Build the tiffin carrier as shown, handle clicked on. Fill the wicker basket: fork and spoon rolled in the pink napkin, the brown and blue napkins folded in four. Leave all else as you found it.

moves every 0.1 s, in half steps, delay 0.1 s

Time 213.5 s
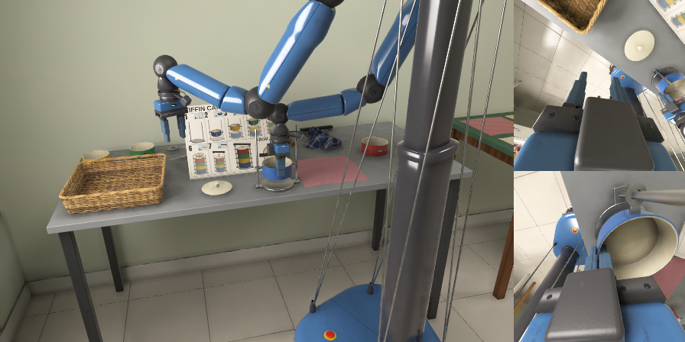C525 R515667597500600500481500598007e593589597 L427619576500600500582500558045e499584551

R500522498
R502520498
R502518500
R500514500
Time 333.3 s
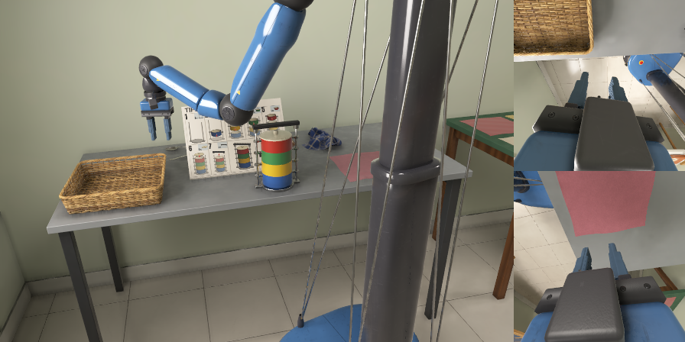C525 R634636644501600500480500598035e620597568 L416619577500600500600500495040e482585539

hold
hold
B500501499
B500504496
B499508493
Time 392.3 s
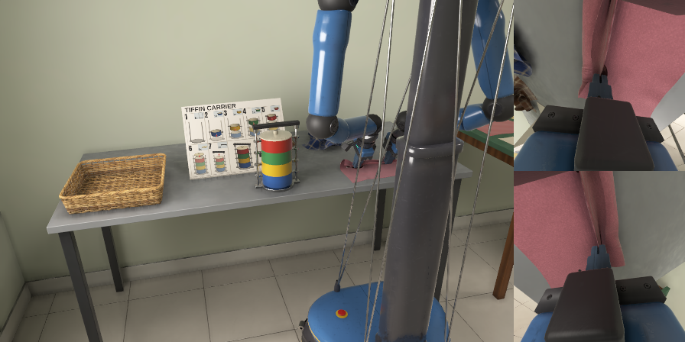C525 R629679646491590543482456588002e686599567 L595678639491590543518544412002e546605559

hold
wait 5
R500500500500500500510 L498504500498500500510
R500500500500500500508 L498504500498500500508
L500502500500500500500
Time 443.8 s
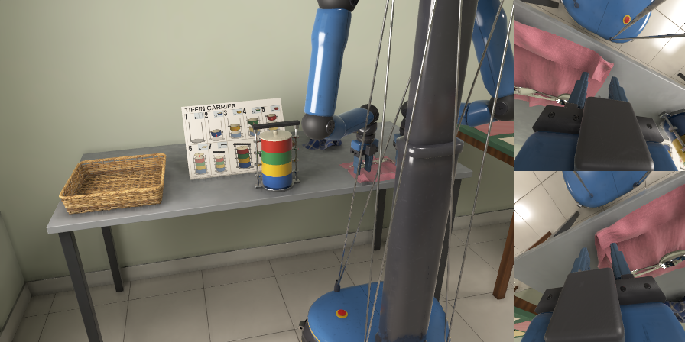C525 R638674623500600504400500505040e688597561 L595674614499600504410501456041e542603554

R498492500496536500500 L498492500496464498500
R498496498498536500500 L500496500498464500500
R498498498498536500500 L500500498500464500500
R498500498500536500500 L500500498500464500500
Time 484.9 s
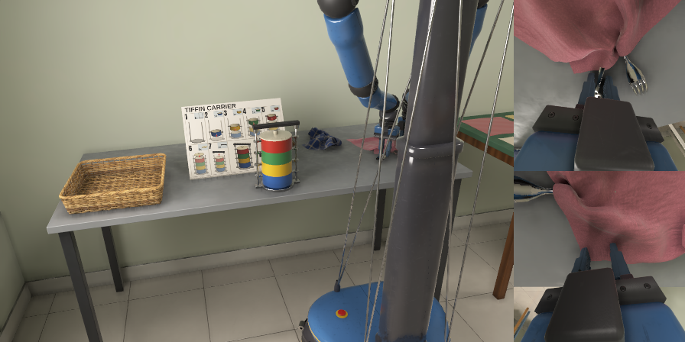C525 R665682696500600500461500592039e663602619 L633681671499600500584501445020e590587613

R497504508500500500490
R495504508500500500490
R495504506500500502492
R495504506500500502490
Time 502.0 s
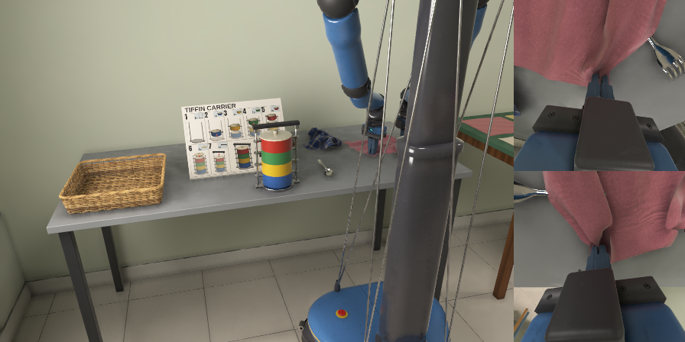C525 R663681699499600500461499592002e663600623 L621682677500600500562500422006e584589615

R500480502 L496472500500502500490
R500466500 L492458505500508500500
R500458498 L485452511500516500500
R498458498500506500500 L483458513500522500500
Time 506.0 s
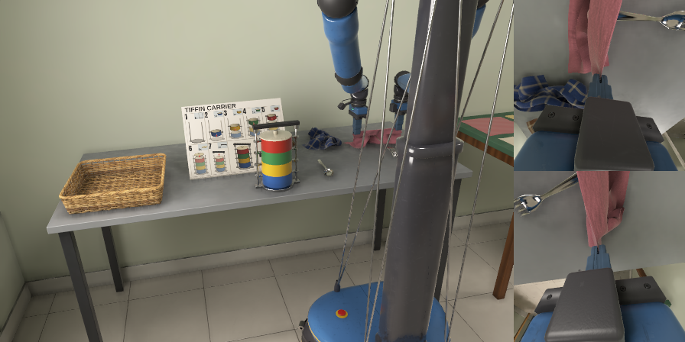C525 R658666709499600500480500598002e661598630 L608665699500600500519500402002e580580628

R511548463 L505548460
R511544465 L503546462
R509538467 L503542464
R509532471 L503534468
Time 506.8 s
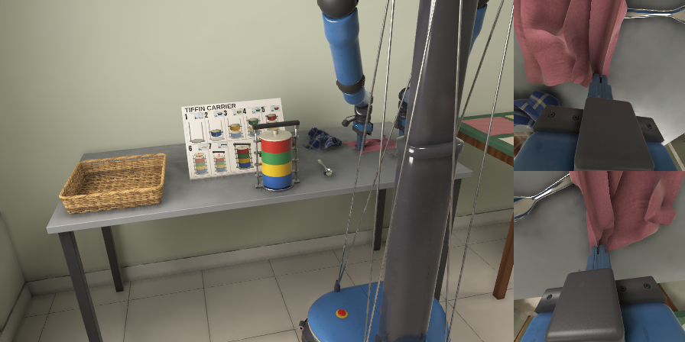C525 R661681696499600500480500598002e662602619 L610681686500600500519500402002e580586621

hold
hold
R504502500500500498528
hold
R502500500
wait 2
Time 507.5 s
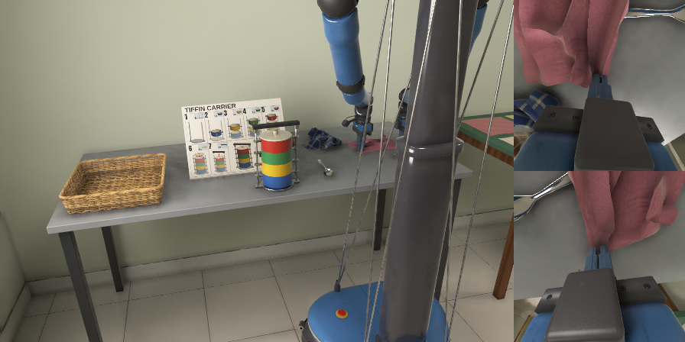C525 R661681696500600500481500598013e662602619 L610681686500600500519500402002e580586621

hold
hold
R500498500
R500488500
R500476500
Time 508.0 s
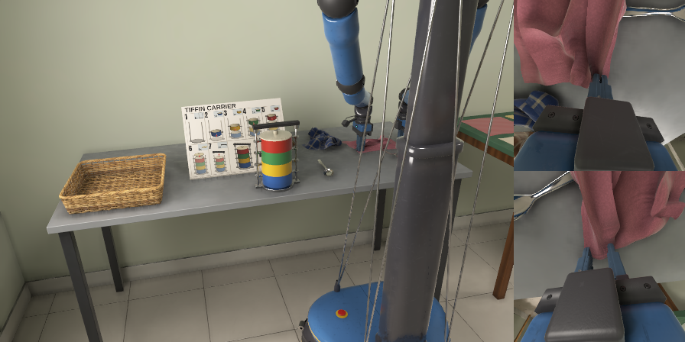C525 R661681696500600500481500598030e662602619 L610681686500600500520500402002e580586621

R500464496500500500518
R499452486500504500500
R500458482500512500500
R499476484500522500500
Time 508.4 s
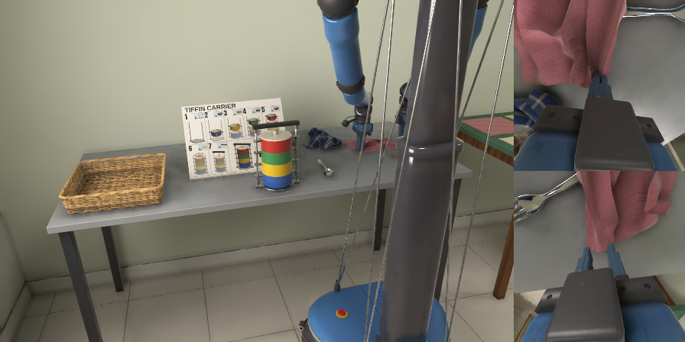C525 R661674695500600500482500598030e662603616 L610681686500600500520500402002e580586621

R500490482500530502500
R500494482500532502500
R500496480498532500500
R498496478498532500500
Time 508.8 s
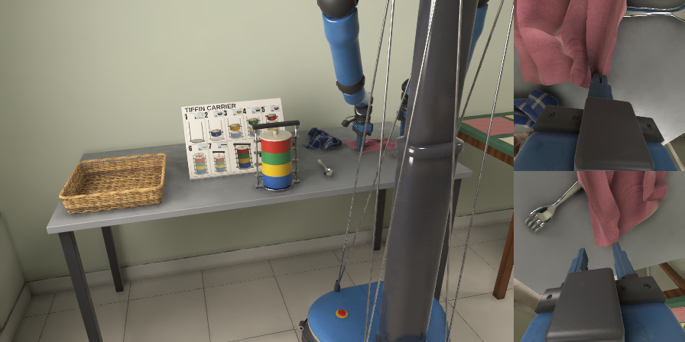C525 R661670691499600501499499600048e662604611 L610681686500600500520500402002e580586621

R498498476500532500500
R498498476500532500500
R498498476500532500500
R498498476500532500500
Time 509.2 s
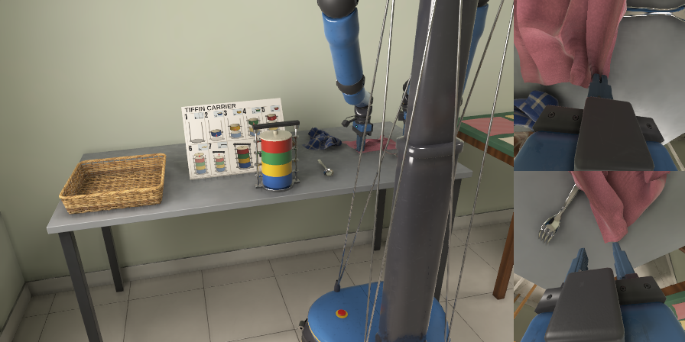C525 R661669686499600500526500597048e662605606 L610681686500600500520500402002e580586621

R498498478500532500500
R496500478498532500500
R494500477500532500500
R492502477500532500500
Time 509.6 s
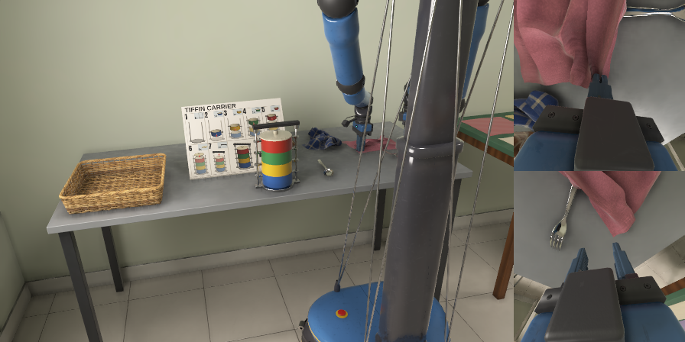C525 R660669681499600500549500587048e662605601 L610681686500600500520500402002e580586621

R488502477500532500500
R482502472500532500500
R477504470500530500500
R470506471498530500500
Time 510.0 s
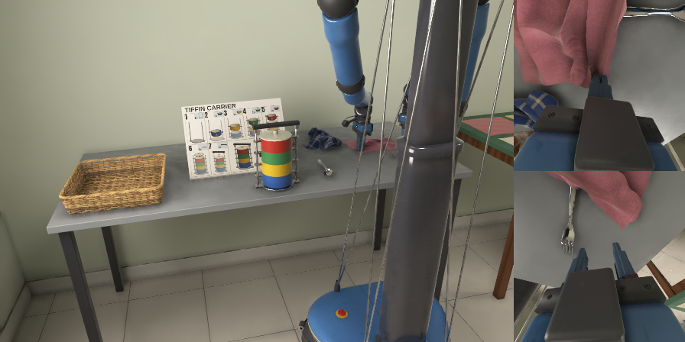C525 R657669675500600501569500573048e662606595 L610681686500600500520500402002e580586621

R468508473500532500500
R466508473500532500500
R468508475500530500500
R472506479500528502500
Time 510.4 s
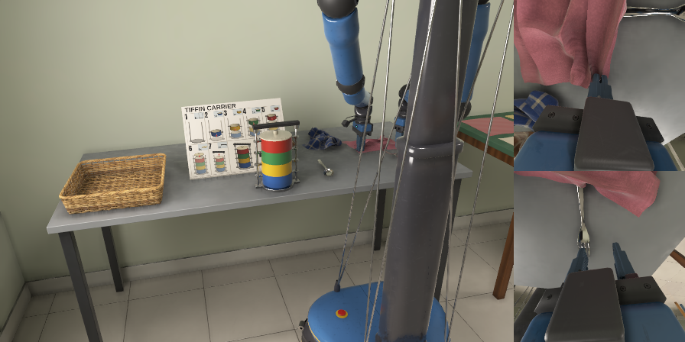C525 R652671670500600500582500557048e663606590 L610681686500600500520500402002e580586621

R477506482500522502500
R483504486500516500500
R491502493500508500500
R496500498
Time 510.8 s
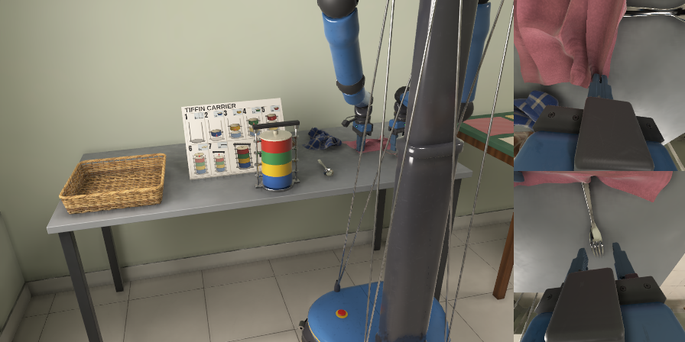C525 R645672665500600500592500539048e663606587 L610681686500600500520500402002e580586621

hold
hold
R500506500500500500494
R500512500
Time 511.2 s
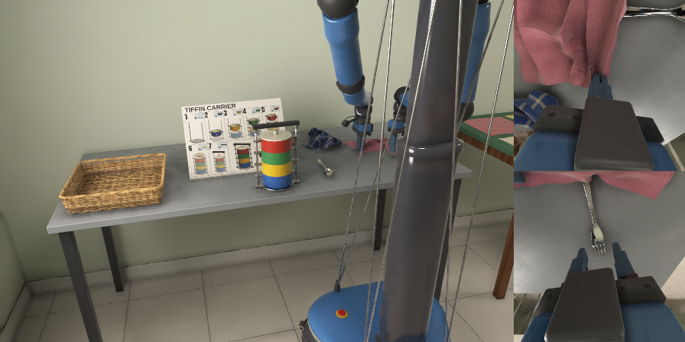C525 R645673665500600500593500538048e663606587 L610681686500600500520500402002e580586621

R498516502
R498520502
R498524500
R498524502
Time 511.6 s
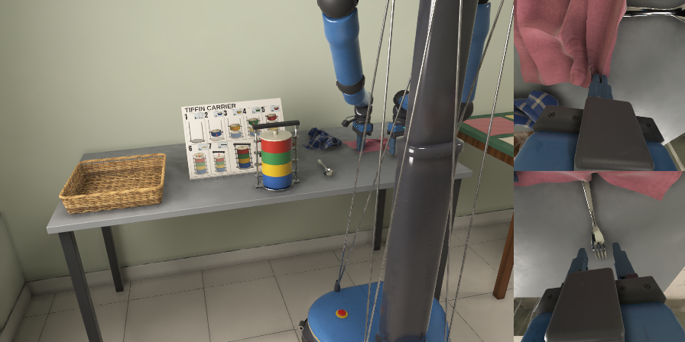C525 R645677665500600500593500538048e663606588 L610681686500600500520500402002e580586621

R498520502
R500514500
R500508500
R500506500
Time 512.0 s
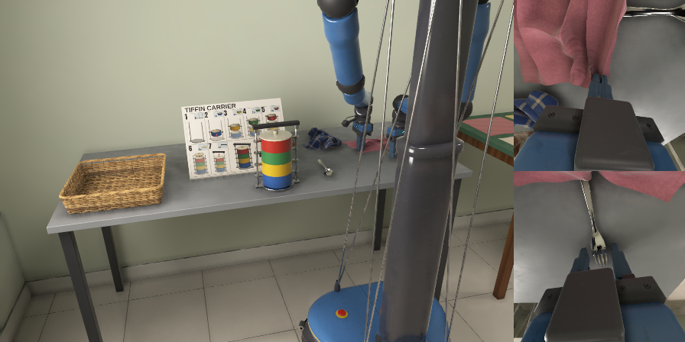C525 R644681665500600500593500538042e663606589 L610681686500600500520500402002e580586621

hold
hold
R500500500500500500460
R500500500500500500460
R500500500500500500460
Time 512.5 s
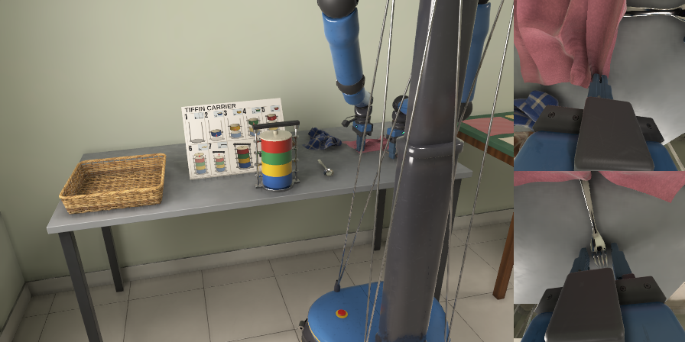C525 R644681665500600500593500538042e663606589 L610681686500600500520500402002e580586621

R500498500500500500464
hold
hold
R500500500
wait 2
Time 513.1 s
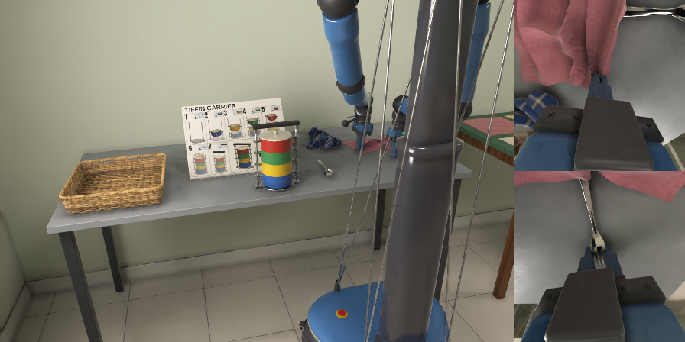C525 R644681665500600500593500538024e663606589 L610681686500600500520500402002e580586621

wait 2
R504498496 L498502500502500500500
R511494491 L496502502504500500500
R519494486 L496502504506500503500
R523498484500500500500 L493500507508500503500
R525500484500496500500 L489500509508500503500
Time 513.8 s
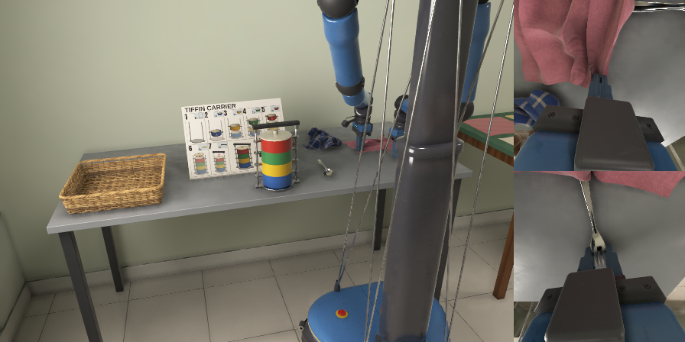C525 R646681664499600500592500538024e663606587 L610681686500600502520502402002e580588619

R523498486500492498500 L491500509510500501500
R523498484500488498500 L491500509510500501500
R524500482500486500500 L491500507510500503500
R526500480500486500500 L491498507510500503500
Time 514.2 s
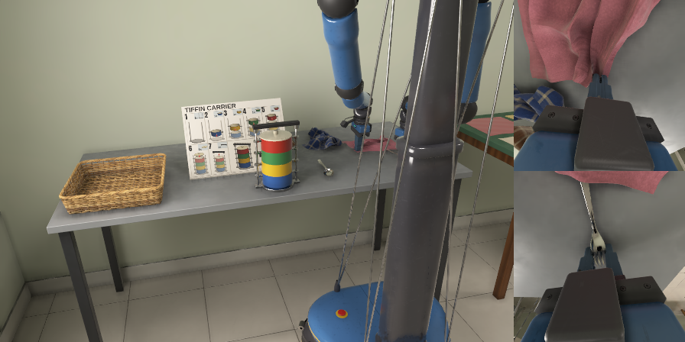C525 R652680660500600500590500544024e664605582 L608681688498600509519509402002e578590616

R528498478500488500500 L493498509510500503500
R530500479500488500500 L493500509508500501500
R530500479500488500500 L493498509510500501500
R530500479500488498500 L491498509510500503500
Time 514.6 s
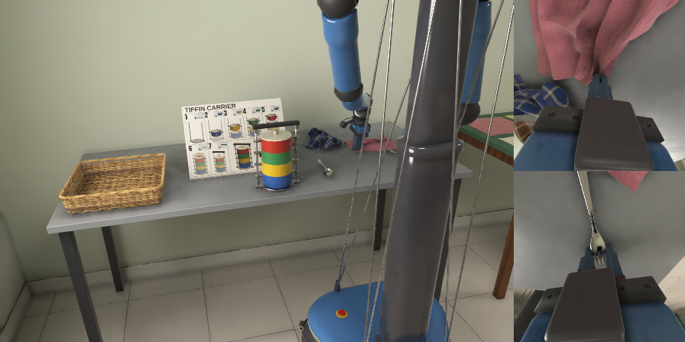C525 R657680656499600500586500551024e663605577 L606681690497599515519515403002e577592614

R530500479500488498500 L491498507510500503500
R528500480500488500500 L493498507508500501500
R523498484500490500500 L493498505508500501500
R517500487500492500500 L495498506
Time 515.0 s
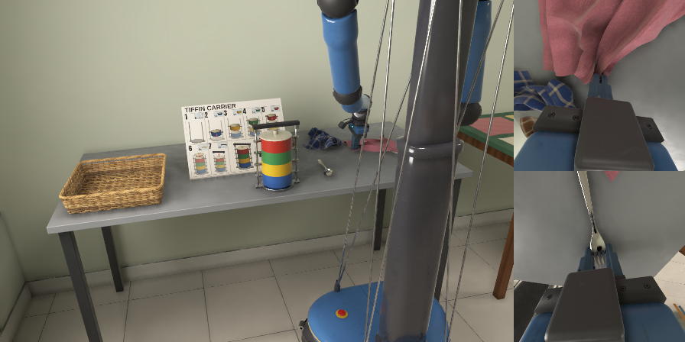C525 R664680651499600500580500560024e661604573 L604680692495597522519523405002e576594611

R511500491 L498500504504500502500
R506500497500498500500
hold
hold
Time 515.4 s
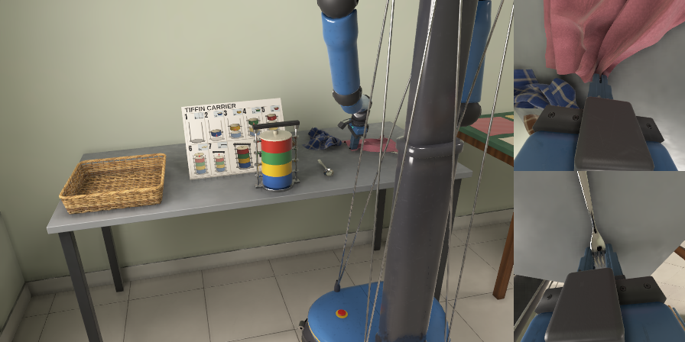C525 R667680649499600500577500563024e660603571 L603680693494597526519526405002e576594610

hold
R504492496
R511486493
R519484490
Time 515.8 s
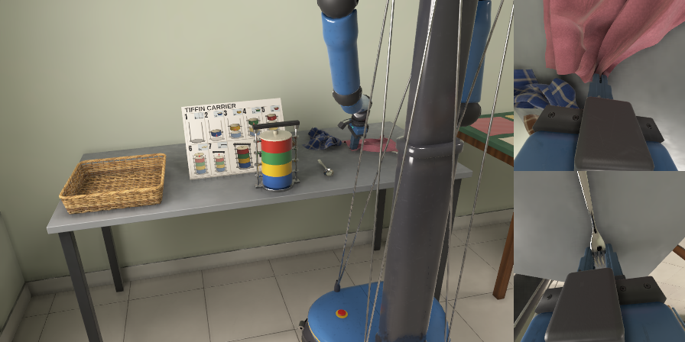C525 R668679648499600500577500563024e660603571 L603680693494597526519526405002e576594610

R527484490498504500500
R528488496500516500500
R526494502500526500500
R528500504500530498500
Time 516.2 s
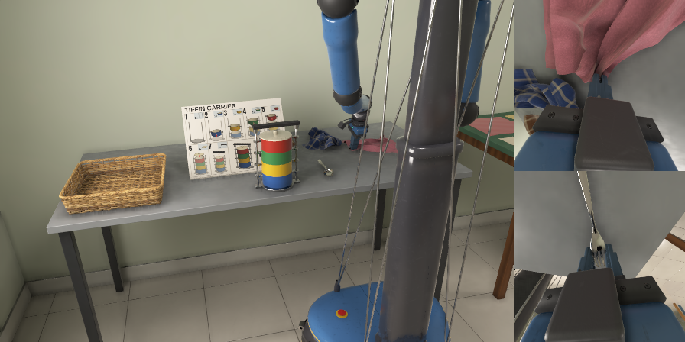C525 R673677647499600500582501557024e658603570 L603680693494597526519526405002e576594610

R530502507500532498500
R528502506500532500500
R526502506500530500500
R522506506500520500500
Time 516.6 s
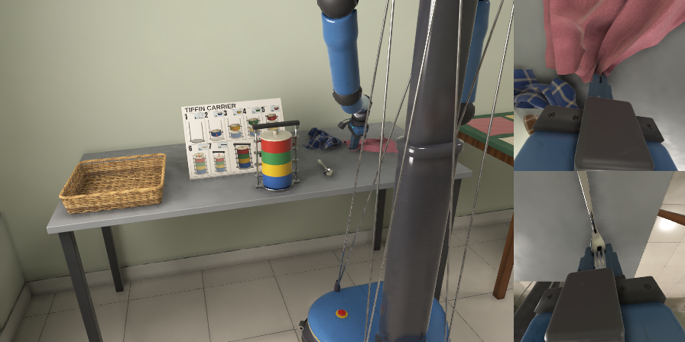C525 R680677649499600500593500536024e657604573 L603680693494597526519526405002e576594610

R516512503500512500500
R508514503
R502514502
R500512500
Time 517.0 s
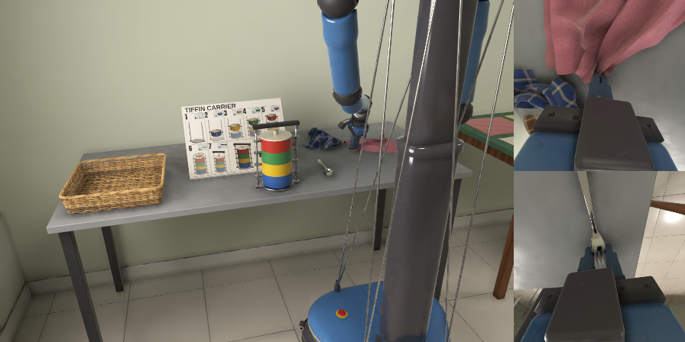C525 R682680649499600500596500528024e656604576 L603680693494597526519526405002e576594610

R500508500500500500518
R500504498
hold
hold
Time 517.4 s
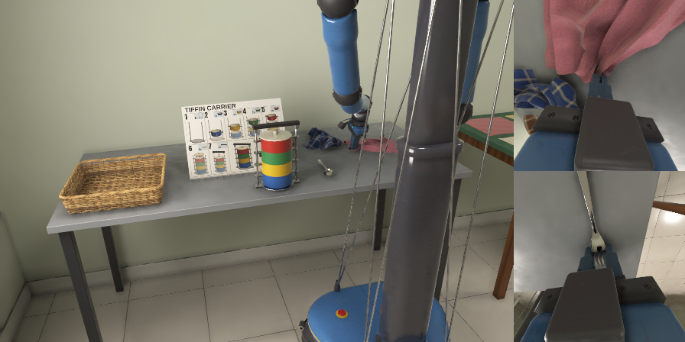C525 R682681649500600500596500528024e657604576 L603680693494597526519526405002e576594610

hold
R500500500
hold
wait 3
R500484500
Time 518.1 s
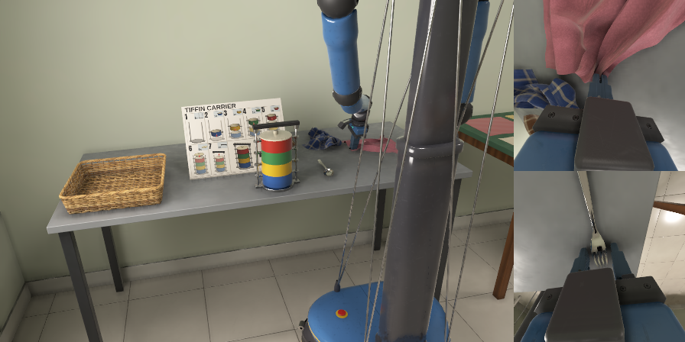C525 R682682649499600500596500528042e657604576 L603680693494597526519526405002e576594610

R498466502
R493458507500496500500
R489458515500490500500
R482470523500480500500
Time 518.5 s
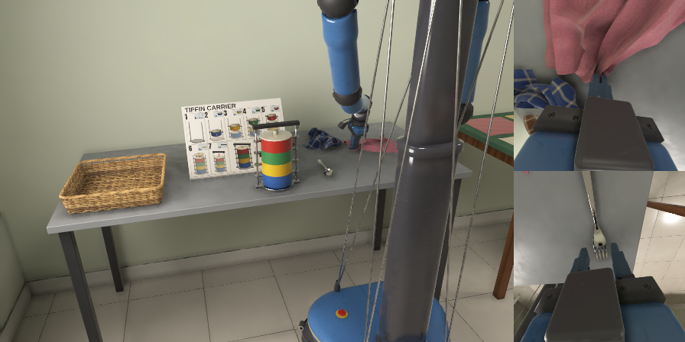C525 R682675650500600500595500530042e657604575 L603680693494597526519526405002e576594610

R475488528500472500500
R471498534500470500500
R471500538500470500500
R469500537500468500500
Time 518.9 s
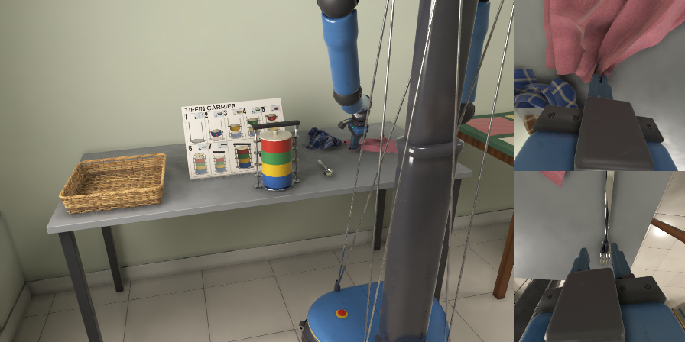C525 R676672657500600500587500549042e659605578 L603680693494597526519526405002e576594610

R469500537500468502500
R469500535500468502500
R469500535500468500500
R469500535500468500500
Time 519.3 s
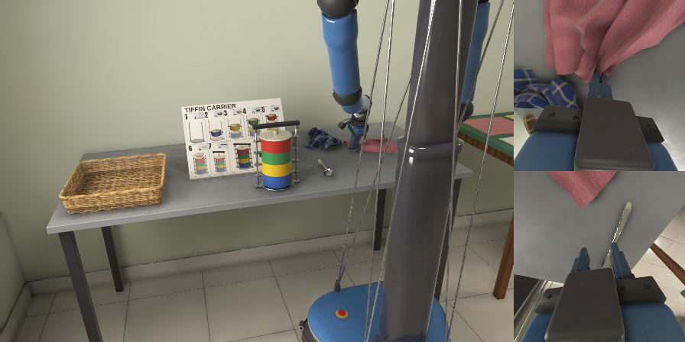C525 R669672665500600500573500569042e661606585 L603680693494597526519526405002e576594610

R471500538500470500500
R471500538502470500500
R469500535502468500500
R469500535500468502500
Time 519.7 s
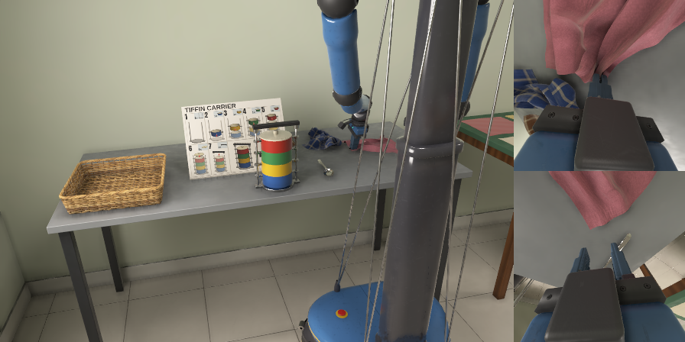C525 R663672673500600500554500584042e662606593 L603680693494597526519526405002e576594610

R471500538500470502500
R473500534500472500500
R475500528500476500500
R482500521500482500500
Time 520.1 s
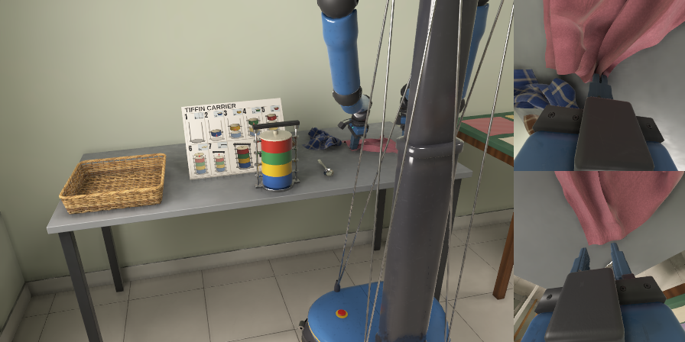C525 R656672681500600500534500594042e662605601 L603680693494597526519526405002e576594610

R489500515500488500500
hold
R498498502
hold
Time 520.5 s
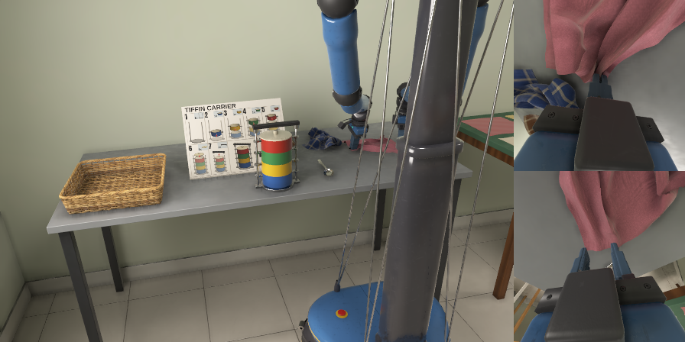C525 R654673684500600500527500596042e661605605 L603680693494597525519526405002e576594610

hold
R500506500
R502516500
R502524500500502500500
R502530502500504500500
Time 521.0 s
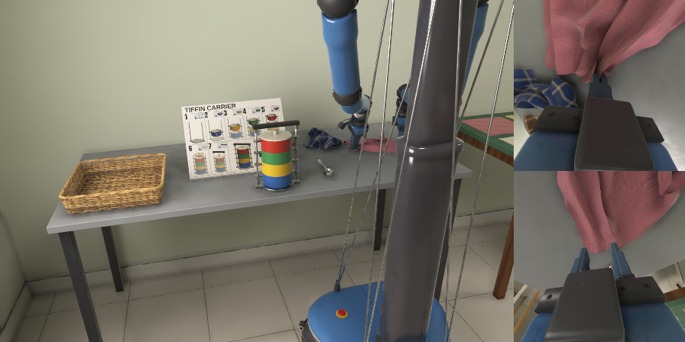C525 R654674684500600500527500596042e661605605 L603680693494597526519526405002e576594610

R500532502502504500500
R500528502
R500520500500502500500
R500510500
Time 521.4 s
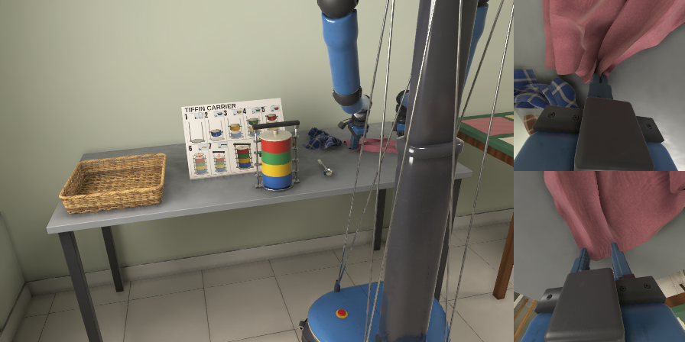C525 R654681684500600500530500596042e661605606 L603680693494597526519526405002e576594610

hold
R500504498
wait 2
R500504500500500500493
R502504502500500500490
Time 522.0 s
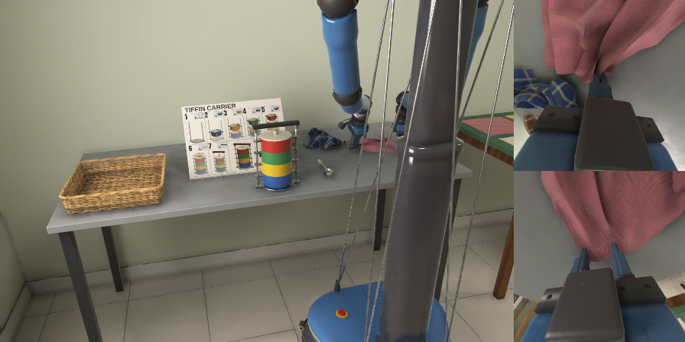C525 R654682684500600500530500595042e661605607 L603680693494597526519526405002e576594610

R502504504500500500490
R503504506500500500490
R503504508500500500490
R503504508500500500490
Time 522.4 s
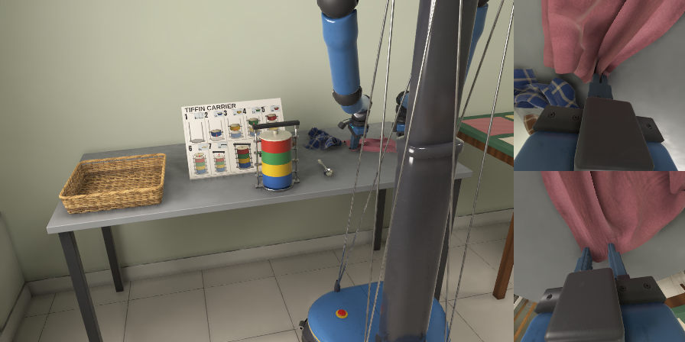C525 R655682685500600500530500595032e661604608 L603680693494597526519526405002e576594610

R503504508
R503504508500500500490
R503504508500500500490
R503504508500500500490
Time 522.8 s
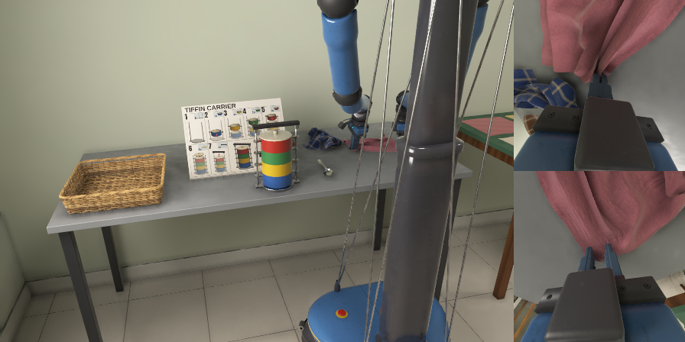C525 R655682687500600500530500595022e661604610 L603680693494597526519526405002e576594610

R503504506500500500491
R502504502500500500494
R502504502500500500495
hold
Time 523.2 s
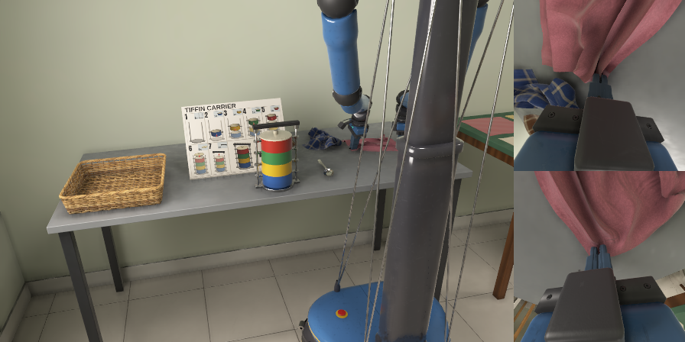C525 R655682688499600500530500595002e661604611 L603680693494597526519526405002e576594610

hold
hold
R500496500500494500500 L498488496
R500488502502488498500 L495474492
R500476504506482499500 L493460485
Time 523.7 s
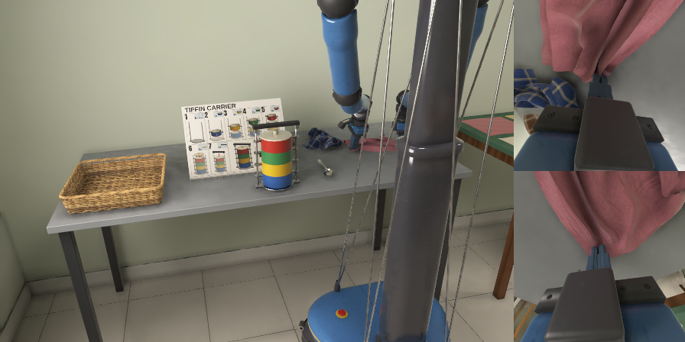C525 R656682688499600500530500595002e661604611 L603680693494597526519526405002e575595609

R498466504508476501500 L492448481
R496460502508472501500 L490440479
R496458502508470499500 L488438477
R498458504508470499500 L486438479502500500500
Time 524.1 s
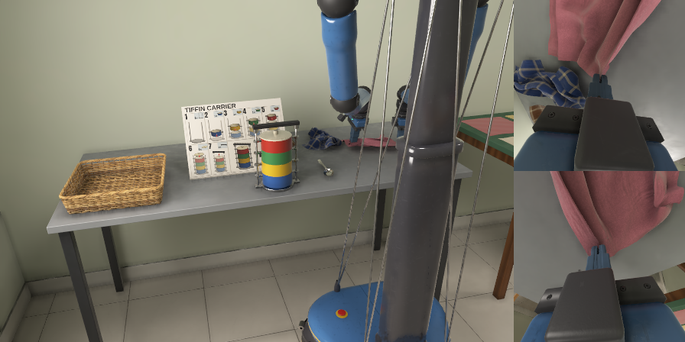C525 R655675689499600505512495599002e661605607 L602669689495596526519526405002e572599602

R498460502508470499500 L486438481504500500500
R498460502508470497500 L482436480506498503500
R498458502508472497500 L478436480508498505500
R494444499512482499500 L476436480508498505500
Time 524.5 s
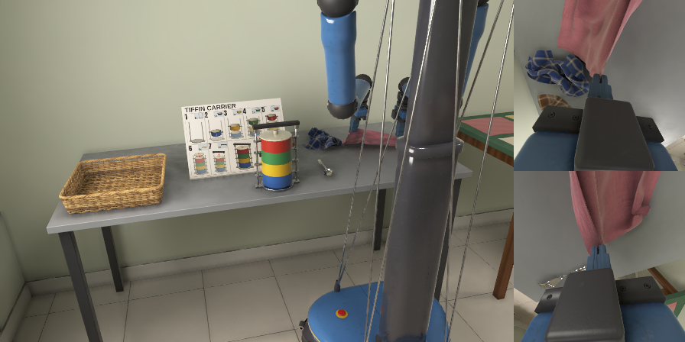C525 R653666690497599512489488599002e661605604 L600655684495596529519529406002e569601595

R486426497518492502500 L480436480506500503500
R482416494520498502500 L480436480506500503500
R481414492520500502500 L476438478508500503500
R477414490520500502500 L472440479508498503500
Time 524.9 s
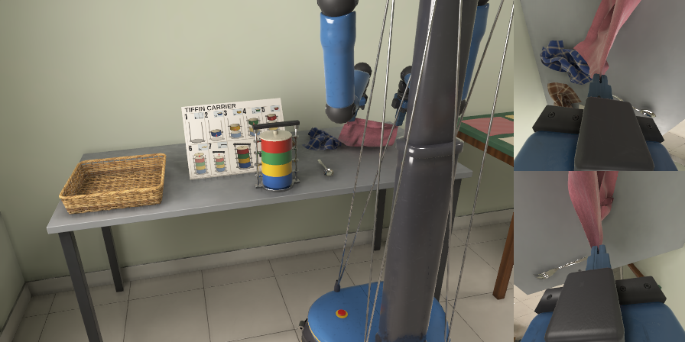C525 R650651690494597523481476595002e662606598 L595641680493594534518534408002e566603589

R471414487520500504500 L470442479508498503500
R463418483520500504500 L466444479510500503500
R458424480516502503500 L460450478510500503500
R456436478514502501500 L462456481510500503500
